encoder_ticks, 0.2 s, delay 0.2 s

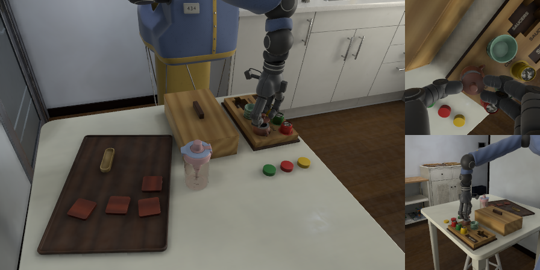R joints 115 18 -115 105 -67 19 52, 718 14 77, 0 1 -100, -56 83 1, 33, tips 0 -29 158, 15 28 160, -15 25 160. Torso joints 502. Camera 1389 -462 636, -73 29 -62, 34 94 3
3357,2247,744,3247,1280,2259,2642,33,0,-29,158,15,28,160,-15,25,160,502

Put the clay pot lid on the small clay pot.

3353,2226,735,3212,1260,2299,2621,18,0,-27,158,15,25,159,-15,24,159,502
